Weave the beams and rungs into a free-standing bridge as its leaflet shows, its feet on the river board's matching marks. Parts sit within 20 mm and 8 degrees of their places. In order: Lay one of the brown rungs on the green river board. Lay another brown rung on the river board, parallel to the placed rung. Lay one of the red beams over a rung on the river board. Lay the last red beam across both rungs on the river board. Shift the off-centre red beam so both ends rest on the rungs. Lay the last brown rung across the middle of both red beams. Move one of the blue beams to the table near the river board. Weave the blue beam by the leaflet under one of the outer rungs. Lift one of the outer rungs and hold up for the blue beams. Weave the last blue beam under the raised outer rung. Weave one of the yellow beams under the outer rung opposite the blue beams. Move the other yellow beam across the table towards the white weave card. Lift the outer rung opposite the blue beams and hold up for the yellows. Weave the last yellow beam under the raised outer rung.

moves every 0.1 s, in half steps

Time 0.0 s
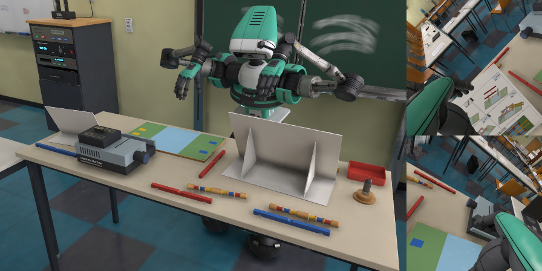C525 R490613609500600501439500421096t515488623i521606624m504606625r487607622l472604602e458592695 L564596567500600500561500579096t515512623i521394624m504394625r487393622l472396602e652593581

hold
R500498500 L502498501
R502496501e500506496 L502496501e495506497
Re497514492 Le488514492
Re495524487 Le480524486
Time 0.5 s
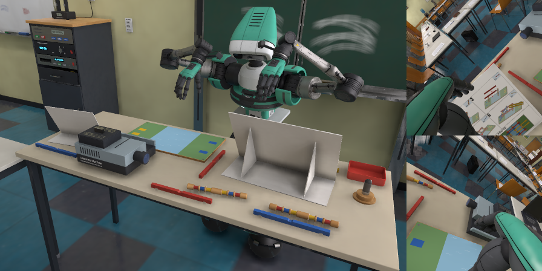C525 R490613609500600501439501421096t515488623i521606624m504606625r487607622l472604602e458593694 L565596567500600500561500579096t515512623i521394624m504394625r487393622l472396602e652595581

Re496524485 Le478524485
Re496526485 L499498502e478526487
Re496528480 Le474528485
R499500502e496530480 L500500500e474528485
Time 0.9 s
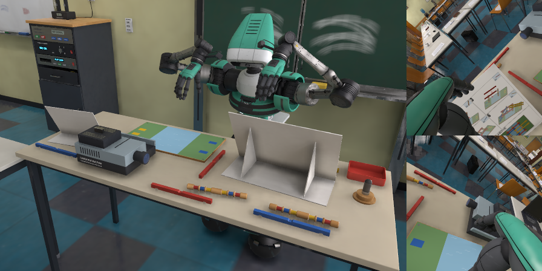C525 R490613609500600500439500421096t515488623i521606624m504606625r487607622l472604602e457598691 L565596567500600500561500579096t515512623i521394624m504394625r487393622l472396602e647600578

Re497524483 Le478524487
R502498501 L500498500
hold
hold
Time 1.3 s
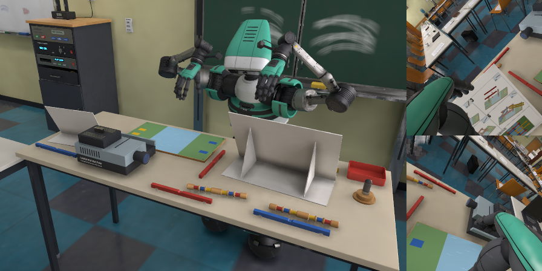C525 R490613609500600501439500421096t515488623i521606624m504606625r487607622l472604602e457601689 L564596567500600500561500579096t515512623i521394624m504394625r487393622l472396602e644603576

hold
R498502499
hold
hold
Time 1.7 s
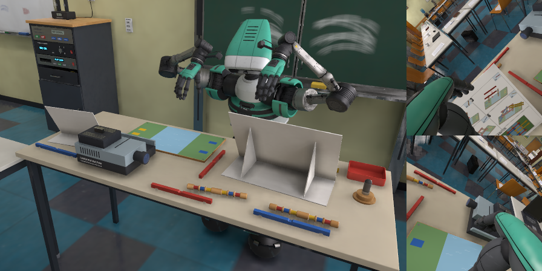C525 R490613609500600501439500421096t515488623i521606624m504606625r487607622l472604602e457601689 L564596567500600500561500579096t515512623i521394624m504394625r487393622l472396602e644603576

hold
Lr500504501
Li501500500m501500500r500524499l501512505
Li502500500m502500500r501557481l504543504
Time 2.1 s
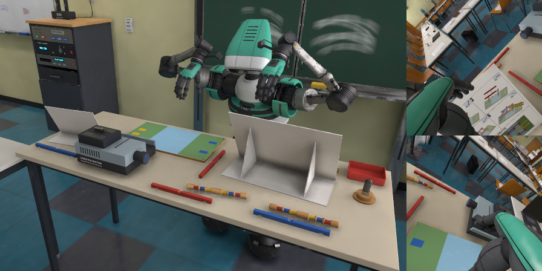C525 R490613609500600501439500421096t515488623i521606624m504606625r487607622l472604602e457601689 L565596567500600500561500579096t515512623i521394624m504394625r488403623l472399604e644603576

Li502500500r502558455l507562480
Lr503535451l505547455
Lr501509469l502519458
Ll500500478
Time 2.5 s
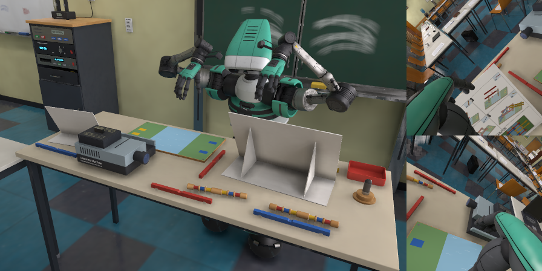C525 R490613609500600501439500421096t515488623i521606624m504606625r487607622l472604602e457601689 L565596567500600500561500579096t515512623i523394624m506394625r490460572l478462567e644603576

Lr500500495l501499493
Lr500500498l501500498
Rr500497501 Lr500500498
Ri501500500m501500500r500476499l501488505
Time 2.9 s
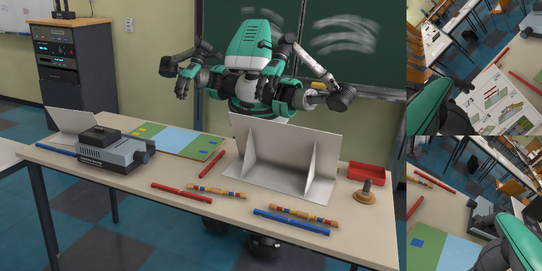C525 R490613609500600501439500421096t515488623i521606624m504606625r487604622l472604603e457601689 L565596567500600500561500579096t515512623i523394624m506394625r490460567l479461560e644603576

Ri502500500m502500500r501442481l504457504
Ri502500500r502442455l507438480
Rr502465452l505453456
Rr501491470l502481458
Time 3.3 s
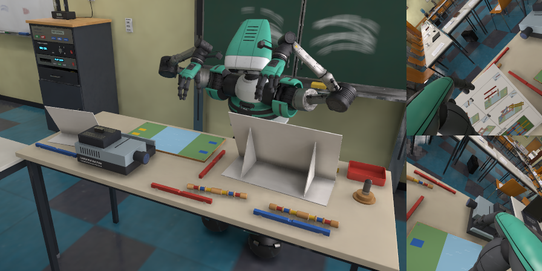C525 R490613609500600501439500421096t515488623i523606624m506606625r489540575l478538573e457601689 L565596567500600500561500579096t515512623i523394624m506394625r490460567l479461560e644603576

Rl501499480
Rl500501493
Rr501500498l500501497
R503502499499500497500r501500498l501500498
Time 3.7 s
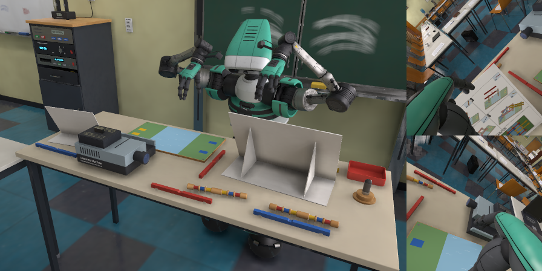C525 R490613609500600501439500421096t515488623i523606624m506606625r490539569l478539561e457601689 L565596567500600500561500579096t515512623i523394624m506394625r490460567l479461560e644603576

R508506497500498491500r500501496l501500499
R519514494501498485500
R527518491501496476500e497510501
R538524487501496467500e496510504
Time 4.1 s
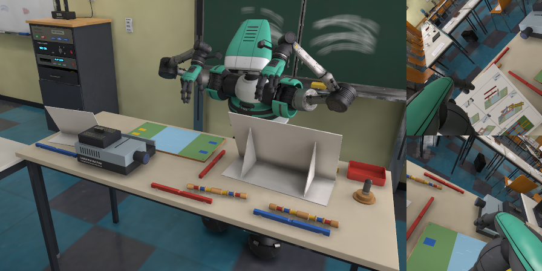C525 R495616608513599501441508420096t515488623i523606624m506606625r490540566l479539560e457603688 L565597567500600500561500579096t515512623i523394624m506394625r490460567l479461560e644603576

R545524486501498458500e496510503
R556520485501500449500e494514504
R566518488501500440500e492518507
R571514486503504430500e491522509
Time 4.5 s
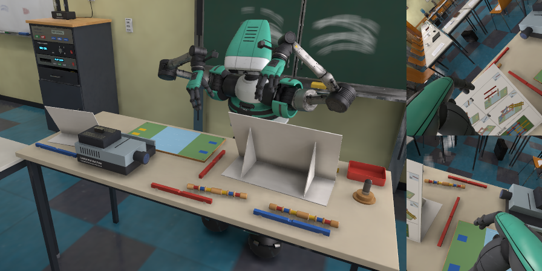C525 R508620605547588502448529420096t515488623i523606624m506606625r490540566l479539560e456605689 L565596567500600500561500579096t515512623i523394624m506394625r490460567l479461560e644603576

R572502484506510420500e492524507
R571486482510514411500e492520512
R568470480514520404500e492522512
R554452473518528395500e492526512
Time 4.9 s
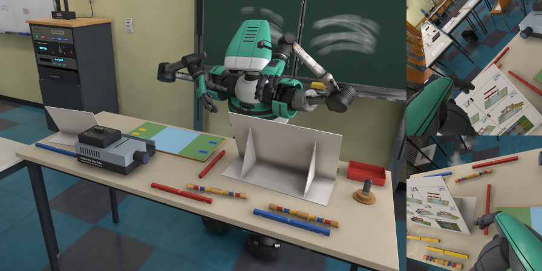C525 R524615601589545499468562429096t515488623i523606624m506606625r490540566l479539560e454609691 L565596567500600500561500579096t515512623i523394624m506394625r490460567l479461560e644603576

R534436463524534389500e491530513
R504428451529540383500e491534513
R470424438535546379500e492532516
R434430425542550374500e493532514
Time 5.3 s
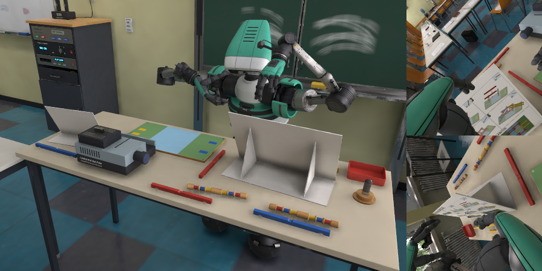C525 R523598589592471473512585449096t515488623i523606624m506606625r490540566l479539560e453615693 L564596567500600500561500579096t515512623i523394624m506394625r490460567l479461560e644603576

R399442416551554369500e494528517
R370464411558558364500e495526515
R356482416565558358500e496516512
R368498428566550357500
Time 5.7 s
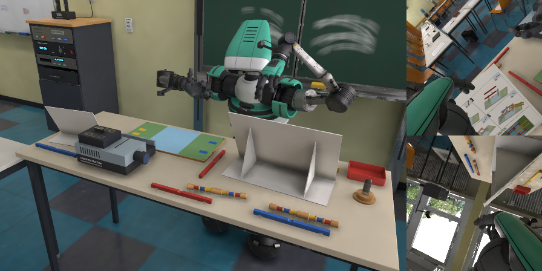C525 R496590570521436426570563465096t515488623i523606624m506606625r490540566l479539560e452620696 L564596567500600500561500579096t515512623i523394624m506394625r490460567l479461560e644603576

R391508444562542361500
R418518462556534369500
R436528475549532373500e503488495
R449538486543532376500e503486495
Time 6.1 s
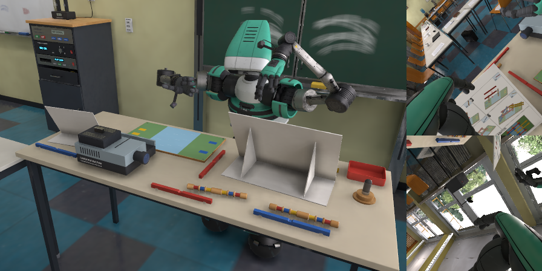C525 R477596562458480411590500457096t515488623i523606624m506606625r490540566l479539560e452618695 L565596567500600500561500579096t515512623i523394624m506394625r490460567l479461560e644603576

R459548493540532379500e504488488
R466558501538534383500e503488490
R471568510537538384500e503486495
R472574520535544388500e504486493
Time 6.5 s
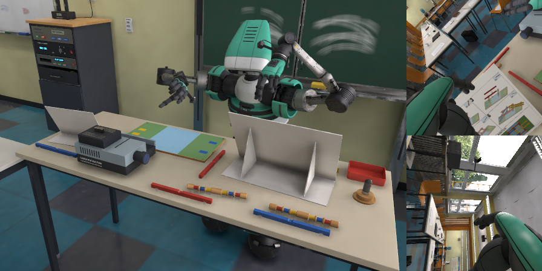C525 R469610563447543427555452432096t515488623i523606624m506606625r490540566l479539560e453616693 L564596567500600500561500579096t515512623i523394624m506394625r490460567l479461560e644603576

R472582529537548393500e503488495
R476586535538550401500e503488495
R482580540537550411500e504482497
R489570544536548426500e503484499
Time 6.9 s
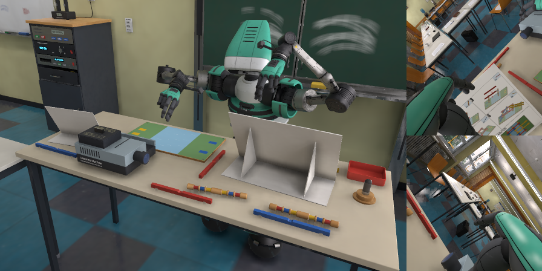C525 R466629572471587459494456411096t515488623i523606624m506606625r490540566l479539560e453613693 L564596567500600500561500579096t515512623i523394624m506394625r490460567l479461560e644603576

R496558545535542437500e504484497
R501550543531538446500e503492495
R505540540527534455500e503494495
R508534538525528463500e502494496
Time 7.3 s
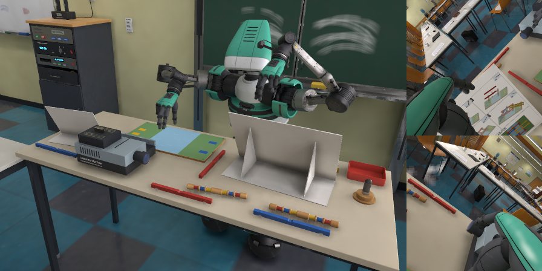C525 R467639581497598483459483411096t515488623i523606624m506606625r490540566l479539560e453612692 L564596567500600500561500579096t515512623i523394624m506394625r490460567l479461560e644603576

R509524531521522470500e503488499
R506518523518518478500e502494496
R505508516512512486500e501498498
R504506511506508492500e500500500
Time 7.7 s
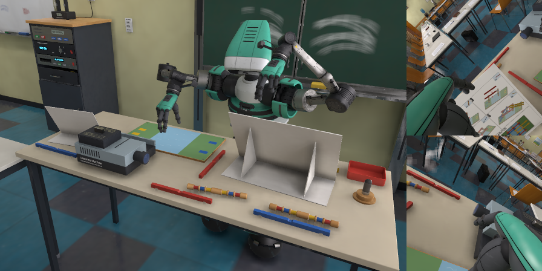C525 R469643586510599493448499415096t515488623i523606624m506606625r490540566l479539560e454610692 L565596567500600500561500579096t515512623i523394624m506394625r490460567l479461560e644603576

hold
hold
R500500500
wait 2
R490500488t500505501i500491501m500494500
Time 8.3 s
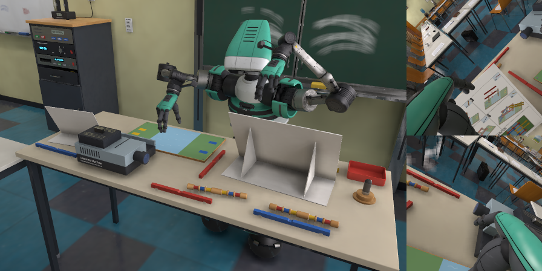C525 R469643586511599493447500415096t515488623i523605624m506606625r490540566l479539560e454610692 L564596567500600500561500579096t515512623i523394624m506394625r490460567l479461560e644603576

R478500471t500511501i500486501m500489500
R461500452t500511501i500487500m500488500 L500500500
R454498439t500512500i501489500m500488500
R458498446500500500500t500512500i501488500m500488500
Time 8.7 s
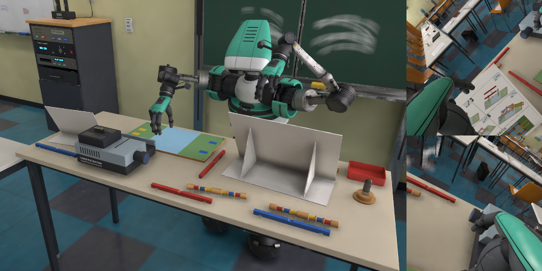C525 R461643577511599494447501415071t515503624i524587625m506590625r490540566l479539560e455611685 L564596567500600500561500579096t515512623i523394624m506394625r490460567l479461560e644603576

R470498461t500512500i500488500m500488500
R485498481t500512500i500488500m500488500
R495498493t500511500i500495500m500488500
Rt500510500i500495500m500495500
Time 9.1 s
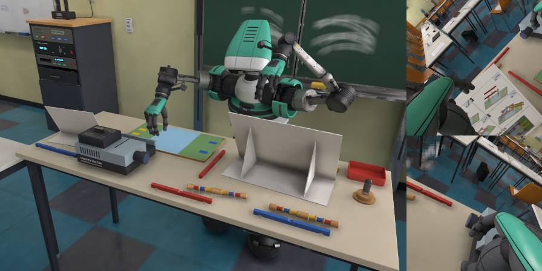C525 R458643573511599494447500415042t515518624i524575625m506575625r490540566l479539560e457611680 L564596567500600500561500579096t515512623i523394624m506394625r490460567l479461560e644603576

Rt500502500i500497500m501495500
Rt500503500
Ri500498500 B500501501
Rt500510498i499495499m500495498r500500498l500500498 B503509506
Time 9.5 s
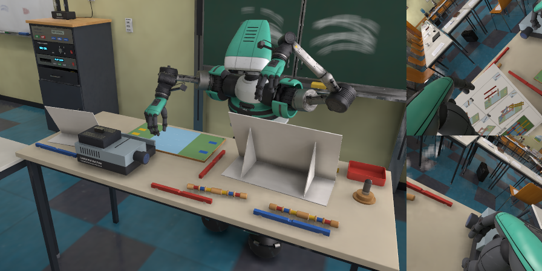C525 R459643572511599493447500415034t515522624i524571625m507571625r490540566l479539560e457611680 L565596567500600500561500579096t515512623i523394624m506394625r490460567l479461560e644603576

Rt500502500i500499500m500498500r501500500l500500499 B507522516
Rt500499500i500501500m500501500r500500501l500500501 B511537527
Rt500496501r500500501l500500501 B514549536
B517557542
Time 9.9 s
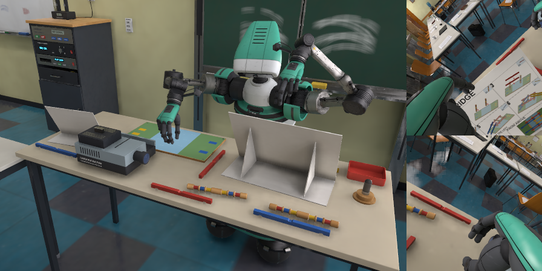C525 R478643550512599494454500411033t515523624i524571625m507571625r490540566l479539560e466611661 L584596552500600500555500584096t515512623i523394624m506394625r490460567l479461560e660603569

Ri500501500 B518561545
B517559544
B515554540
B513544533
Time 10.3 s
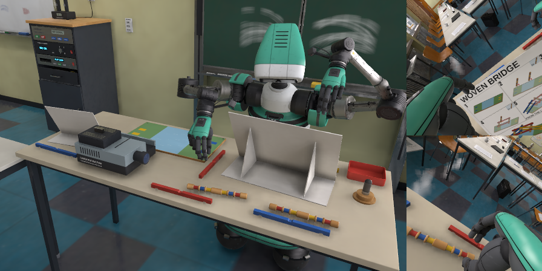C525 R510643519512599496465500406034t515522625i524571625m507571625r490540566l479539560e485611628 L615597534500600500545500590096t515512623i523394624m506394625r490460567l479461560e688603560

B509532523
B505516512
hold
hold
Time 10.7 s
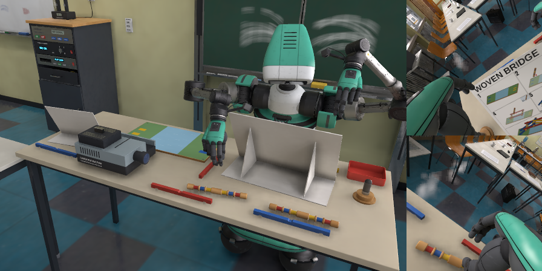C525 R519643512512599496467500405034t515522625i524571625m507571625r490540566l479539560e493611616 L623596531500600500542500591096t515512623i523394624m506394625r490460567l479461560e699603558

hold
hold
hold
hold
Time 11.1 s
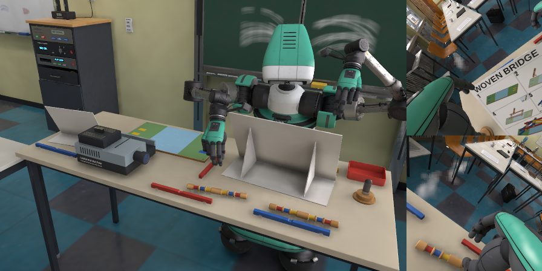C525 R519643512512599496468500405034t515522625i524571625m507571625r490540566l479539560e493611617 L624597530500600500542500591096t515512623i523394624m506394625r490460567l479461560e699603557

hold
hold
hold
hold
